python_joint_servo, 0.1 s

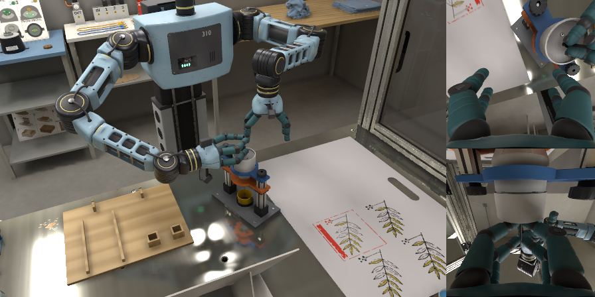R joints 62 53 -84 89 -1 49 -24, 505 -61 228, 10 100 1, -100 10 -1, 0, tips 19 -8 131, 19 8 131, -19 9 131, -19 -8 131. L joints 87 20 -82 87 -93 97 -51, 485 34 219, 0 0 -100, -47 -88 0, 100, tips 18 58 131, 19 -58 131, -19 -57 131, -19 58 131. Torso joints 722. Base. Camera 1208 -498 794, -72 39 -57, 49 87 -4
right.servo_j([1.081, 0.922, -1.471, 1.561, -0.022, 0.849, -0.412])
right.gripper.move(0.000)
right.move_thumb(0.019, -0.008, 0.131)
right.move_index(0.019, 0.008, 0.131)
right.move_middle(-0.019, 0.009, 0.131)
right.move_ring(-0.019, -0.008, 0.131)
left.servo_j([1.527, 0.342, -1.423, 1.521, -1.624, 1.699, -0.885])
left.gripper.move(0.100)
left.move_thumb(0.018, 0.058, 0.131)
left.move_index(0.019, -0.058, 0.131)
left.move_middle(-0.019, -0.057, 0.131)
left.move_ring(-0.019, 0.058, 0.131)
torso.move(0.722)
base.move(0.000, 0.000, 0.000)

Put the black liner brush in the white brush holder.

right.servo_j([1.080, 0.921, -1.472, 1.559, -0.023, 0.848, -0.413])
right.move_thumb(0.019, -0.006, 0.130)
right.move_index(0.019, 0.004, 0.129)
right.move_middle(-0.019, 0.005, 0.129)
right.move_ring(-0.019, -0.004, 0.129)
left.move_middle(-0.019, -0.058, 0.131)
